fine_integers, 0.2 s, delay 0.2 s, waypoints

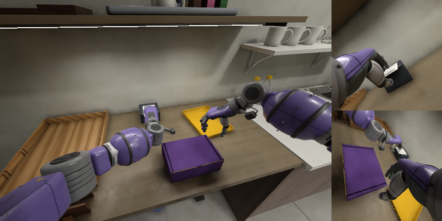R 517 -223 133, -3 -4 -100, 54 84 -5, 56, tips 15 12 124, 21 82 126, 4 83 125, -12 83 122. L 700 50 86, 69 14 -71, -70 -13 -70, 36, tips 15 -21 124, 21 -72 126, 4 -72 125, -12 -73 122. Base. Camera 106 -4 532, 82 -3 -57, -4 -100 0
51679,-22309,13345,-8817,-30000,741,5590,1512,1152,12438,2117,8221,12554,417,8263,12548,-1224,8274,12151,70010,5013,8588,-18939,15703,-6408,3606,1524,-2139,12421,2074,-7248,12567,411,-7243,12525,-1227,-7315,12163,0,0,0

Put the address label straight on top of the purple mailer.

51702,-22254,13368,-8832,-30069,722,5531,1437,1135,12437,2120,8201,12554,414,8256,12553,-1226,8256,12149,71029,5475,8588,-18933,15687,-6432,3580,1509,-2147,12424,2077,-7192,12583,409,-7196,12544,-1230,-7305,12163,-1,-16,1
